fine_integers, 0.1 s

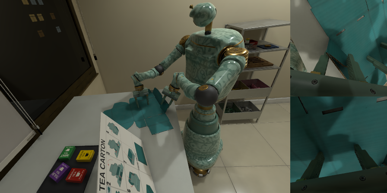R 533 -29 17, 0 32 -95, -100 -1 0, 70. L 396 81 51, 44 -10 -89, 63 -67 39, 39. Base. Camera 673 800 631, -16 -82 -54, -95 27 -13
53265,-2923,1721,-20522,20374,3379,6983,39643,8105,5057,25899,11086,5467,3859,0,0,0

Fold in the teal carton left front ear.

53193,-3000,781,-20592,20394,3380,7000,38844,8269,6918,26198,10607,5538,3838,1,-3,1
